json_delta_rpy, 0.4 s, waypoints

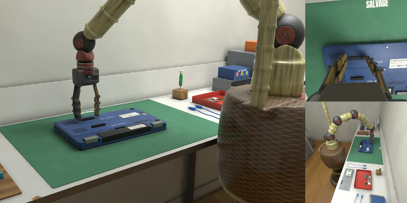R 592 402 59, 0 -1 -100, -4 -100 1, 66. Base. Camera -498 965 448, 74 -61 -27, -63 -78 2

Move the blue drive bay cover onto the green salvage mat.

{"arm": {"position": {"x": -0.9, "y": -0.5, "z": -7.1}}, "base": {"forward": 0.2, "left": 0.1, "turn_left": 0.0}}
